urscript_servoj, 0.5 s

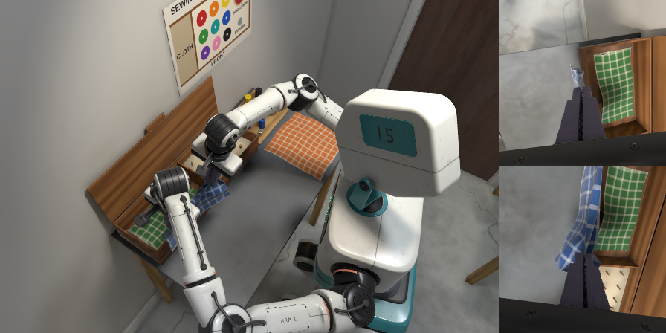R joints 121 1 -90 66 -73 101 -10, 488 25 233, 19 -5 -98, 95 -23 20, 2. L joints 116 35 -86 80 102 -102 -56, 531 190 232, 20 -5 -98, 95 -24 20, 2. Torso joints 205. Base. Camera 202 528 1107, 19 -55 -81, -94 -34 1
servoj([2.1195, 0.0189, -1.5686, 1.1553, -1.2671, 1.7619, -0.1779]) # right
rq_move(251) # right
servoj([2.0294, 0.6110, -1.5035, 1.4036, 1.7874, -1.7782, -0.9806]) # left
rq_move(251) # left
set_torso([0.205])
set_base([0.000, 0.000, 0.0000])

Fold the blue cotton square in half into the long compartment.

servoj([2.0910, -0.0077, -1.6229, 1.0141, -1.3744, 1.7079, -0.3178]) # right
rq_move(245) # right
servoj([1.9832, 0.5048, -1.5035, 1.2150, 1.6853, -1.6872, -1.0781]) # left
rq_move(248) # left
